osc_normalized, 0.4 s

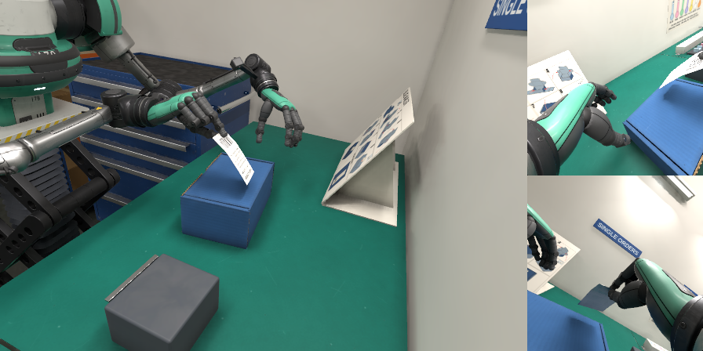R 516 2 1015, 84 1 -55, 55 1 84, 0, tips 15 41 124, 17 51 125, 6 45 63, -10 42 56, -22 42 51. L 592 175 955, 5 -43 -90, -90 37 -23, 78, tips 15 0 124, 21 -94 126, 4 -93 125, -12 -94 122, -27 -93 108. Base. Camera 742 -534 1244, -20 85 -48, 96 28 9

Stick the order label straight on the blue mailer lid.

[0.015, 0.100, 0.003, -0.003, -0.001, 0.013, 1.00, 0.000, 0.000, 0.000, 0.000, 0.000, 0.000, 0.000, 0.000, 0.000, 0.000, 0.000, 0.000, 0.000, 0.000, 0.000, 0.000, 0.000, 0.000, 0.000, 0.000, 0.000, -0.63, 0.000, 0.000, 0.000, 0.000, 0.000, 0.000, 0.000, 0.000, 0.000, 0.000, 0.000, 0.000, 0.000, 0.000, 0.000, 0.000, 0.000, 0.000]
